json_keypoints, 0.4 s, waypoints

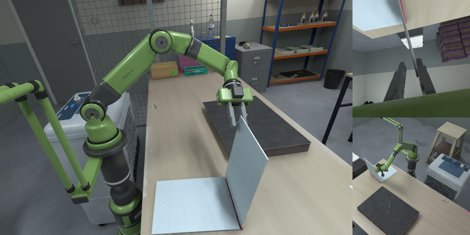R 478 -152 260, -11 -82 -57, 99 -7 -10, 26. Camera 254 -634 609, 5 86 -50, 99 -11 -9
{"arm": {"points": [491.4, -54.1, 328.3, 454.8, -150.4, 262.6, 500.5, -153.6, 257.8]}}

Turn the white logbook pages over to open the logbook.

{"arm": {"points": [513.6, -37.1, 262.8, 480.5, -149.5, 227.0, 529.3, -148.9, 215.2]}}
